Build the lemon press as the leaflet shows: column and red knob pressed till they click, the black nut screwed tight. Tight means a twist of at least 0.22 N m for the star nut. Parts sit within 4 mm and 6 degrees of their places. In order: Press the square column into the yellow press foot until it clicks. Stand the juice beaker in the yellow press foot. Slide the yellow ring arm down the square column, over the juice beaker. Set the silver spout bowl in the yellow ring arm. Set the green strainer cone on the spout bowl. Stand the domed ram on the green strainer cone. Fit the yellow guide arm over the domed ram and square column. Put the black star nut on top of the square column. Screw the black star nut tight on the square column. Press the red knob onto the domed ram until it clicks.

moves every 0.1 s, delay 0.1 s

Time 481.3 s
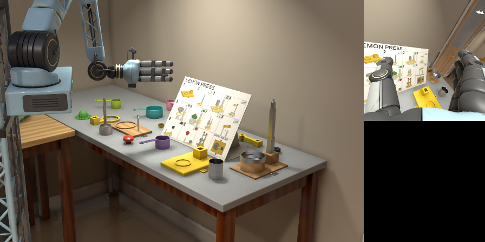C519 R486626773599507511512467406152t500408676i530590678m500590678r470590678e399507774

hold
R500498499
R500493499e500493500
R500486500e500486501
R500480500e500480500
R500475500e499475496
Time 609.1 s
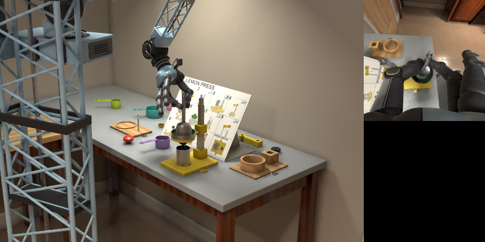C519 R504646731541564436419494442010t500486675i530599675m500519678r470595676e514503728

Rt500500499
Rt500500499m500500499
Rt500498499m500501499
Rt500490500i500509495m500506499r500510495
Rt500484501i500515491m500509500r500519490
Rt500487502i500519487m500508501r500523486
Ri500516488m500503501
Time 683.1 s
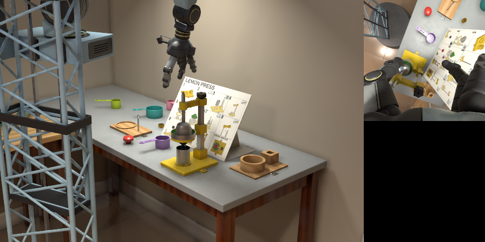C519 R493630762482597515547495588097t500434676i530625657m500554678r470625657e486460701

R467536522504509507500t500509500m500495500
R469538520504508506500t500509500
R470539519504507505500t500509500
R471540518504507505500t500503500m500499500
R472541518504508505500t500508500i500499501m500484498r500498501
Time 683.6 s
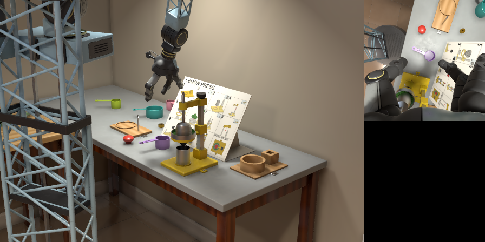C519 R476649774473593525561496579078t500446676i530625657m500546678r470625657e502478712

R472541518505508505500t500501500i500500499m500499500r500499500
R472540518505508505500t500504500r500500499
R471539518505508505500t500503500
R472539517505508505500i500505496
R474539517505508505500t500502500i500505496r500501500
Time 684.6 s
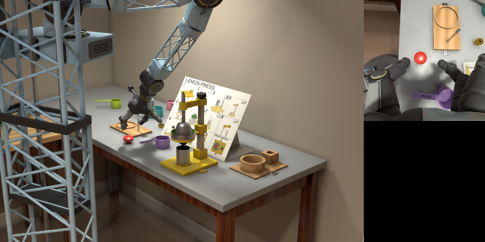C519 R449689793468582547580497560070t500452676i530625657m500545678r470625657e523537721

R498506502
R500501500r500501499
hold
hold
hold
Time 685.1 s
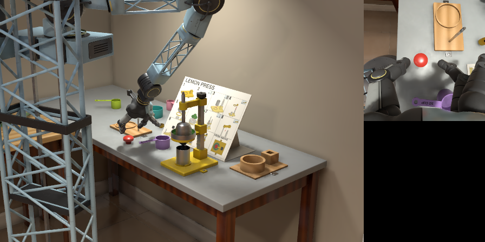C519 R447693794468582547580497560070t500452676i530625657m500545678r470623658e523541723

R498507500
R496516500
R494523501
R494525502t500502500m500498500
R494522502t500505500m500495500
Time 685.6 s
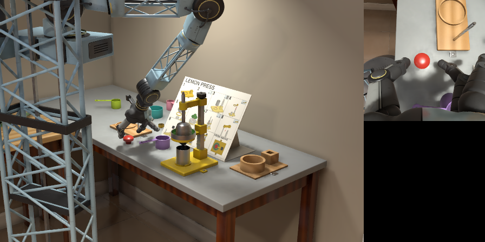C519 R445702795468582547580497560069t500452676i530625657m500545678r470623658e523550725

R496516502
R498508502t500505500m500495500
R499503501t500505500m500496500
Rt500511498i500498502m500485497r500500499
Rt500501500i500499500m500499500r500501498
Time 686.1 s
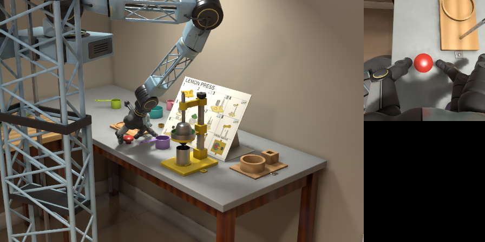C519 R444706796468582547580497560054t500459676i530625657m500537678r470623659e523555726

Rt500503500m500498501
Rt500503501m500500502
Rt500508500i500503497m500493500
Rt500511500m500490500
Rt500507498i500505496m500489497r500505496
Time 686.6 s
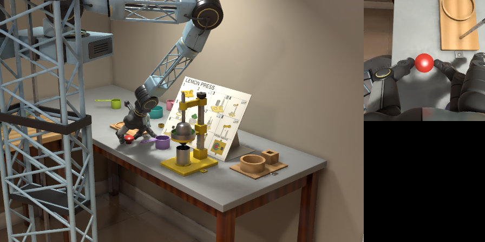C519 R444706796468582547580497560044t500465676i530620661m500532678r470619662e523555726

Rt500522492i500501499m500465486r500502498
Rt500536484i500497502m500444469r500498502
Rt500542480i500492506m500440463r500493505
Rt500542480i500492506m500439462r500493506
Ri500492506r500493505
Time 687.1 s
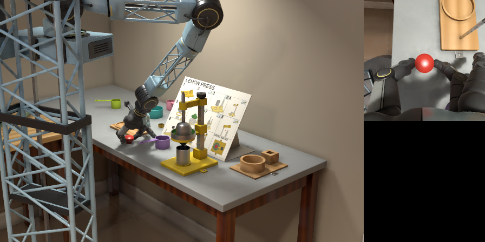C519 R444706796468582547580497560040t500468675i530615664m500531678r470614666e523555726

Ri500492505r500492505
Ri500492505r500492505
R500498500i500492505r500493504
R500492499i500492505r500493504
R501485498500498500500i500492505r500494503
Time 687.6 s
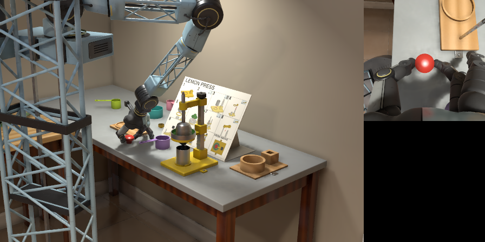C519 R444705796468582547580497560040t500468675i530605671m500531678r470605672e523555726

R505479496500493500500
R509474493500488500500r500496502
R512468489500483501500i500499500r500496502
R514464487501480501500
R517463485500477501500
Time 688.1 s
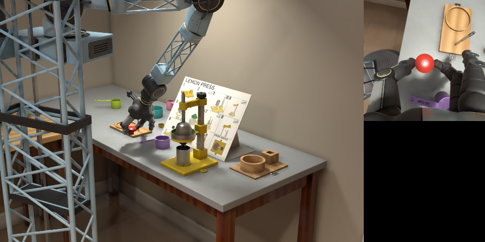C519 R448692792459582540567497574040t500468675i530598675m500531678r470598675e523539724

R518463483500475500500i500498501r500498501
R518463484500475500500
R517463484500475501500
R518465484500475501500
R518467484500475501500
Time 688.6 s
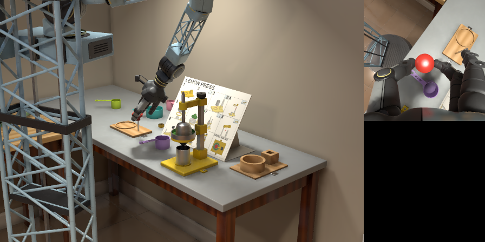C519 R458670781445582517524496597040t500468675i530596676m500531678r470596676e520516711

R518470484499475501500
R517471484499475500500
R517472484500475500500
R516473485500475501500
R516475485499475501500
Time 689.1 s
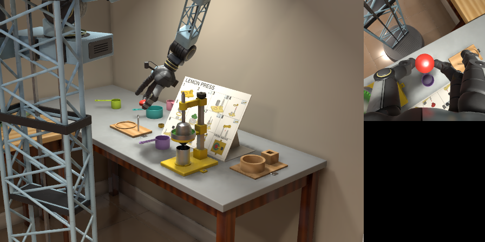C519 R467655771444582491478496598040t500468675i530596676m500531678r470596676e516504710

R516476486499475500500
R516477486499475500500
R515478486500475500500
R515480486500475500500
R515481486499475500500
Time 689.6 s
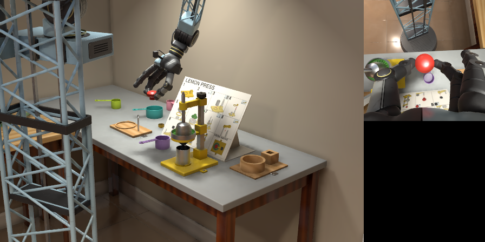C519 R475644763452582469441496581040t500468675i530596676m500531678r470596676e512496713

R514482486499474500500
R514483487499474500500
R515485487499475500500e493488507
R515487488500475500500e493489505
R514489488500475500500e493489504
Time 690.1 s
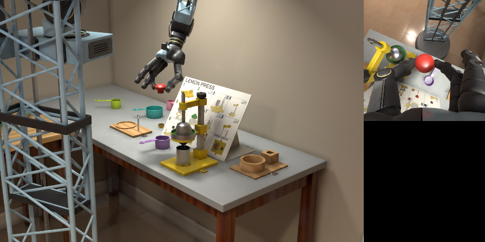C519 R484635756471582451411496546040t500468675i530596676m500531678r470596676e508488717

R514489488500476500500
R515489485499476499500
R515488481499477499500
R513487479500480500500
R511488480500484500500
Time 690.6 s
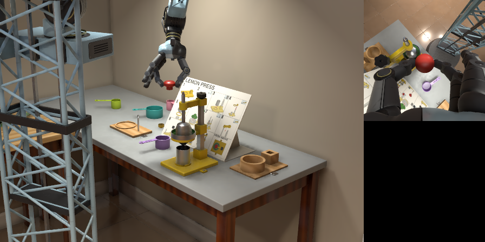C519 R492628747495582443400497504040t500468675i530596676m500531678r470596676e503480718

R508490483500488500500
R505493488500492500500
R503496494500496499500
hold
R500500500499500500500
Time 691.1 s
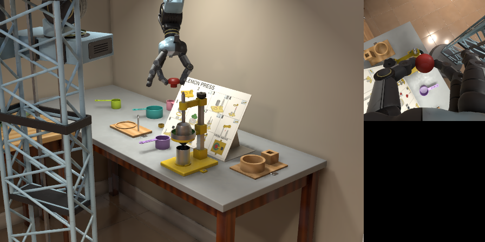C519 R495624740505582444401497487040t500468675i530596676m500531678r470596676e498473713

Re503503498
hold
hold
hold
hold
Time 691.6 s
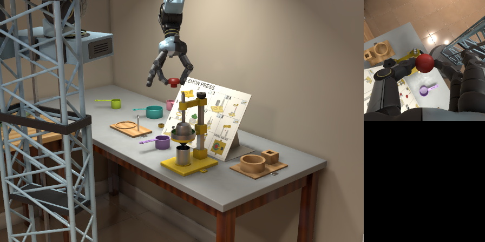C519 R495624740504582443401497487040t500468675i530596676m500531678r470596676e498473713

R506500494
R511500487
R516500482
R518501480
R516502483
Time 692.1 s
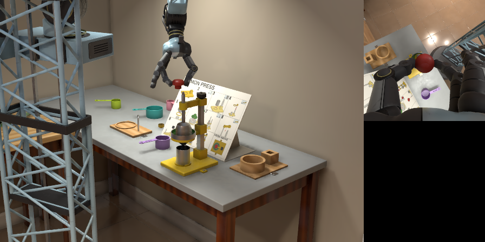C519 R500625735504582443401496487040t500468675i530596676m500531678r470596676e498473709

R511503487e501501488
R506502494
hold
hold
hold
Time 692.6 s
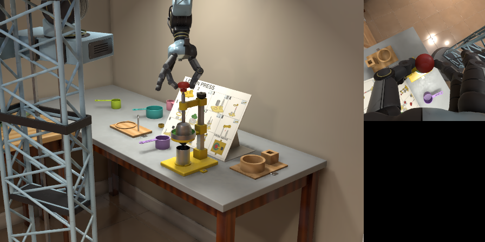C519 R505626730504582443401496487040t500468675i530596676m500531678r470596676e498473704

hold
R500501500
R500502500
R500502500
R500502500
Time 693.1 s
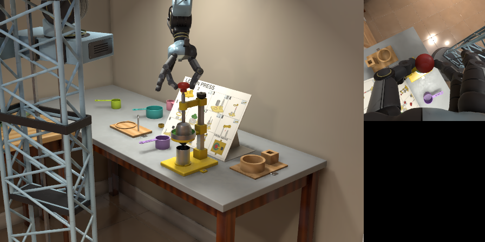C519 R505626730504582443401496487040t500468675i530596676m500531678r470596676e498473705

R499503500
R499503500
R500503500501500500500
R500503500
R500503500
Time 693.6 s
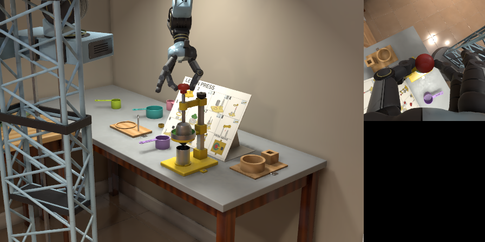C519 R505628730504582443401497487040t500468675i530596676m500531678r470596676e499474705

R500503500
R500503500
R500502500
R500500500
hold
R500500500
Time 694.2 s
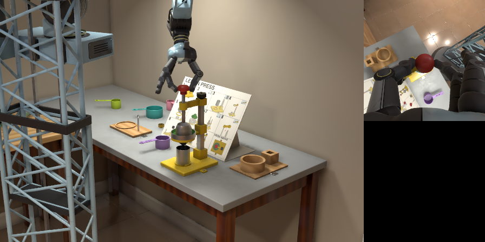C519 R504629730505582443401497487040t500468675i530596676m500531678r470596676e499475705

hold
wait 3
R500503500
R500506500
R500508500
R500508500
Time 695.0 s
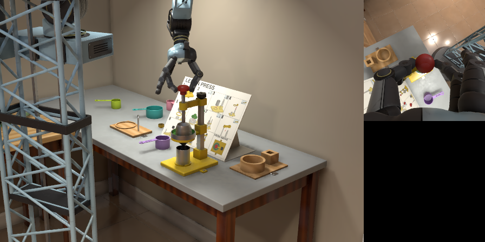C519 R504629730505582443401497487039t500469674i530596676m500531677r470596676e500476706

R500508500
R500508501
hold
R501509500
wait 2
R500504500
R500500500
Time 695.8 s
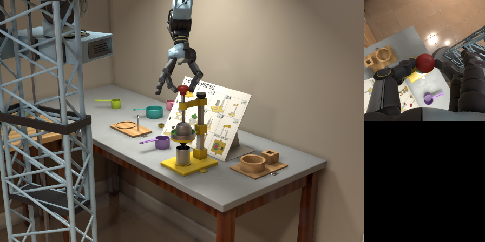C519 R504629730505582443401497487039t500469674i530596676m500532677r470596676e500476706

R500498500
R500495500
hold
hold
hold
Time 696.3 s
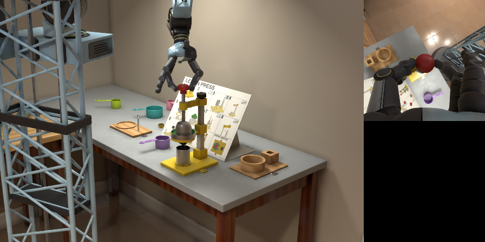C519 R504628730505582444401497487039t500469674i530596676m500531678r470596676e499474705

hold
R500500500499500500500
R500501501499500501500
R501503501
R501503500t500531488i500499500m500450476
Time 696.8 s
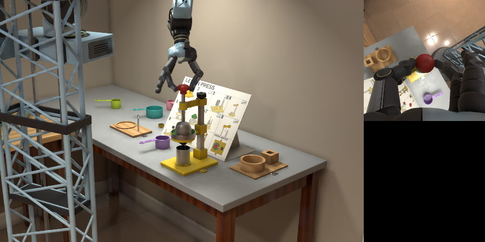C519 R505629730504582443401495487039t500469674i530596676m500531678r470596676e500475706

R500502500t500511497i500499500m500481495
Rt500499500i500501500m500499500
Ri500501500m500500501
Rt500499500m500499500
Rt500499500m500499500
Rt500497500m500500499
Rt500492500i500509495m500505499r500510495
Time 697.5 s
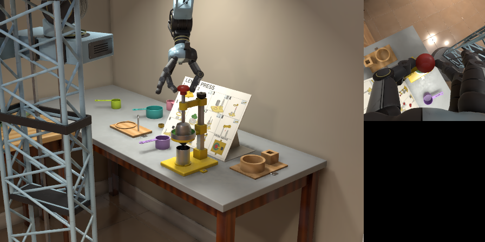C519 R505629730504582443401496487045t500466675i530597676m500535679r470596676e500476706

Rt500486501i500516491m500510499r500517490
Rt500489501i500521487m500511499r500517490
Rt500494501i500518487m500506500r500515490
Ri500513490m500501500r500514489
Ri500505496r500511491
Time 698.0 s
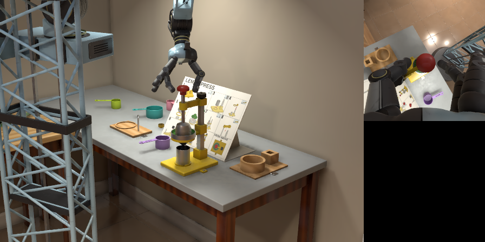C519 R505629730504582443401496487067t500455676i530617664m500545678r470613666e500476706

Ri500508493
Ri500505496r500504497
hold
Ri500501499
R500498500
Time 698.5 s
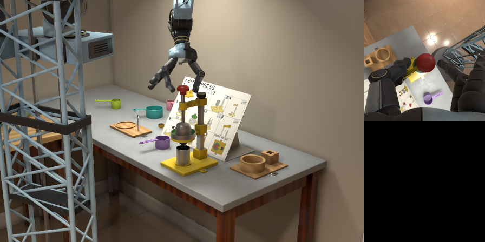C519 R505629730504582443401496487066t500455676i530624658m500544678r470625657e500476706

R499493502
R499487504t500498500m500502500
R498480508t500494500m500505500e490488500
R498475512499500500500e489486502
R497473519498500500500e489486510
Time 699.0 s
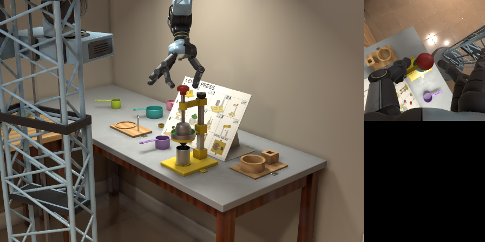C519 R504624732504582443401496487069t500453676i530624657m500545678r470625657e497472706

R496474525497500500500t500498500e491489517
R495475530495500499500e493493522
R495477531495500499500
R496481528496500500500
R497484524496500500500
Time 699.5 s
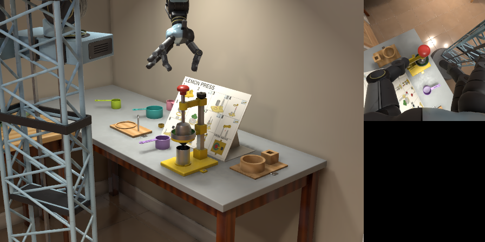C519 R502609747505578438401496487076t500449676i530625657m500549678r470625657e492466717

R497489518497500500500
R498493513498500500500
R499496506
hold
hold
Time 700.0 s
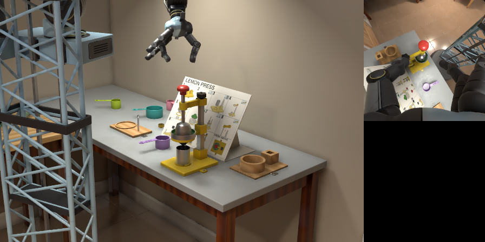C519 R501605754505576435401495488076t500449676i530625657m500549678r470625657e491466722

hold
hold
hold
hold
hold
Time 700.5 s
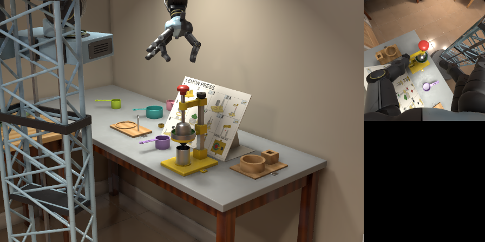C519 R502605754505576435401495488076t500449676i530625657m500549678r470625657e491466722

hold
hold
hold
hold
hold
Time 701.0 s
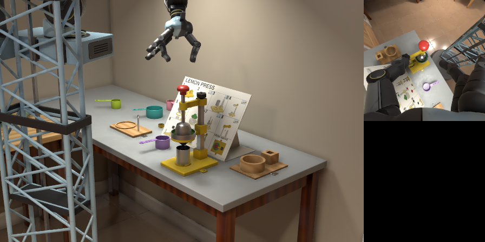C519 R502605754505576435401495488076t500449676i530625657m500549678r470625657e491466722

done
